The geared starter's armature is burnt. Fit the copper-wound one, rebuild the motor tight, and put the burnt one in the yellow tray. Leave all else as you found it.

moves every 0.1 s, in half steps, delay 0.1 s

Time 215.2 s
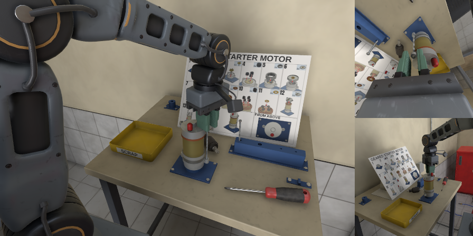C531 R513579369499600500435500424018e453503315

R500500500500380500500
R500500500500380500500
R500500500500380500500
R500500500500406500500
R500500500500454500500
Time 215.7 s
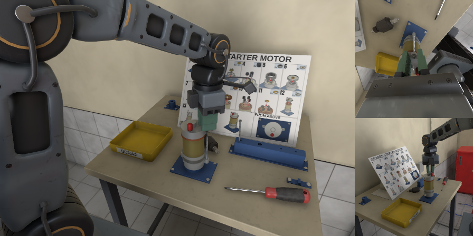C531 R513579369500600500538500408018e453503315

hold
R500498500500498500500
hold
R500500500
R500500500500502500482
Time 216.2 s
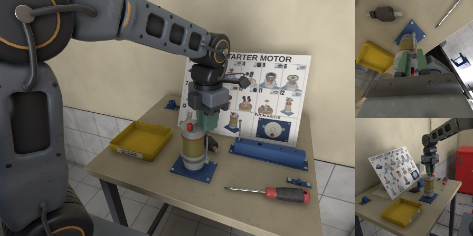C531 R513579369500600500549500413018e453503315

hold
hold
hold
hold
hold
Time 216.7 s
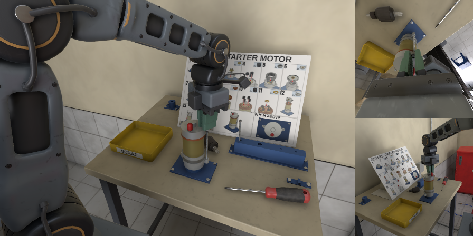C531 R513579369500600500548500412008e453503315

R500500500500526500500
R500502500500574500500
R500502500500608500500
R500502500500618500500
R500502500500620500500
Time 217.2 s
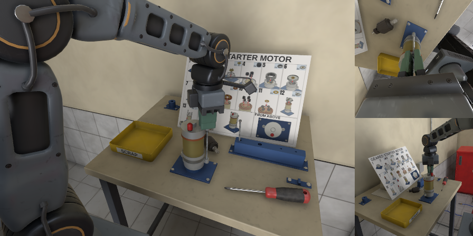C531 R513579369500600500493500400007e453503315

R500502500500622500500
R500502500500622500500
R500502500500620500500
R500502500500620500500
R500502500500620500500
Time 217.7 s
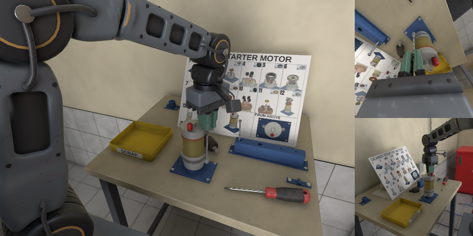C531 R513579369500600500407500463007e453503315

R500502500500622500500
R500502500500622500500
R500502500499620502500
R498502499499620502500
R498502499500620500500
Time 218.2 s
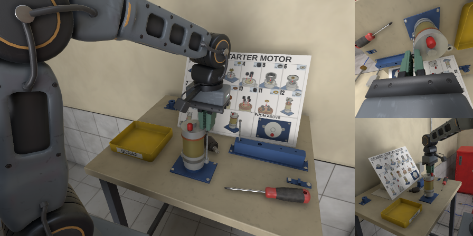C531 R513579369499600500426499567007e454503315

R498502499500622500500
R498502499500622500500
R498502499499620502500
R498502499499620502500
R498502499500622500500
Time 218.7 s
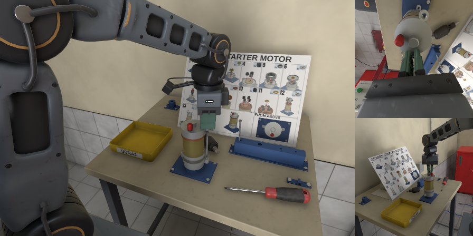C531 R513579369499600500529500596007e454503315

R499502502498622499500
R499502502498620499500
R499502502500620500500
R499502502500620500500
R499502502500622500500
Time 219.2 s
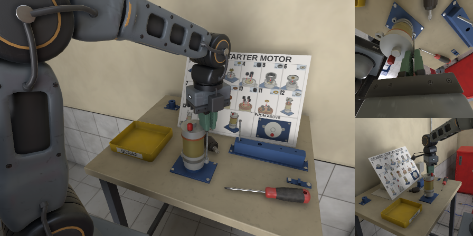C531 R513579369499600500599501516007e454503315

R499502502500622500500
R499502502500594500500
R499502502500546500500
hold
hold
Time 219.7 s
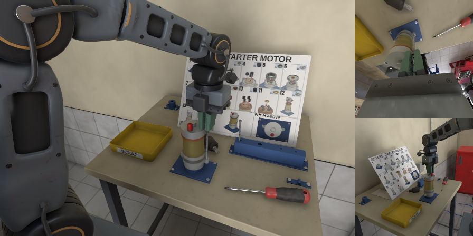C531 R513579369499600500582501443007e454503315

R499502502500498500526
hold
hold
hold
R500502500
hold
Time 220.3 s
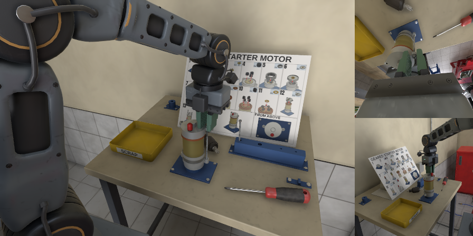C531 R513579369499600500582501443025e454503315

hold
hold
R502496501
R502476501500498500500
R503460503500490500500
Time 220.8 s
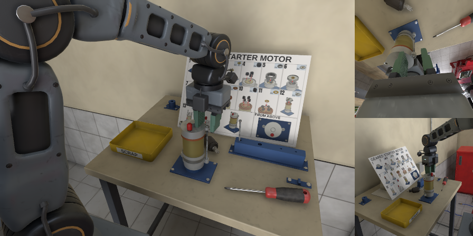C531 R513577369499600500583501444033e453503315

R511466509501458498500
R522484516500426500500
R529498519500406500500
R531502520500396500500
R530502521500392500500
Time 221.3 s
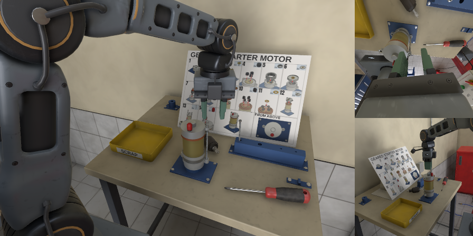C531 R519573373500600500600500507033e457504318

R530502521500392500500
R530504521502392501500
R532504522502392501500
R532504522500392500500
R531502520500392500500
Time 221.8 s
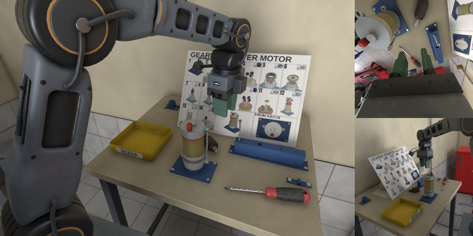C531 R527574379499600500548500588033e465508324

R531502520500392500500
R530502521500394500500
R530502521500392500500
R530502521500392500500
R532504522500392500500
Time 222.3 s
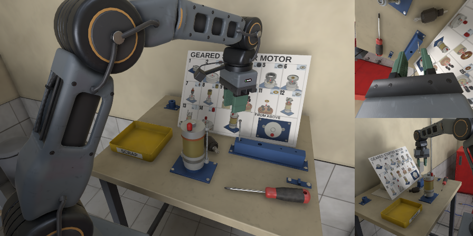C531 R536574384499600500452500587033e472513330

R530504521502394501500
R529510519502402501500
R524520515500416500500
R515534511500444500500
R507540505501472498500
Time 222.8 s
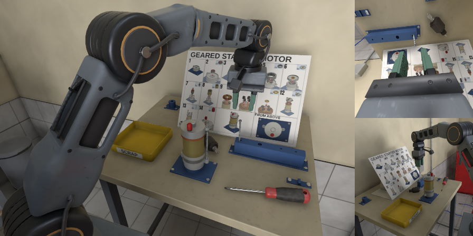C531 R542579389499600500403499526033e478518335

R502528501
R500510500
hold
hold
hold
R496508498502500496487
